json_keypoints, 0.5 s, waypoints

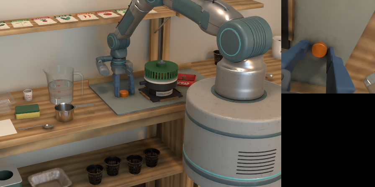R 634 319 21, 0 1 -100, -30 95 1, 55. Base. Camera -1252 515 867, 90 -14 -41, -15 -99 2
{"arm": {"points": [633.5, 318.3, 141.1, 645.1, 283.4, 20.8, 622.4, 354.8, 21.3]}, "base": [0.0, 0.0, 0.000]}

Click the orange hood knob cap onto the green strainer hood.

{"arm": {"points": [634.6, 316.1, 140.5, 643.0, 292.0, 20.5, 627.5, 340.5, 20.5]}, "base": [0.1, 0.0, 0.000]}
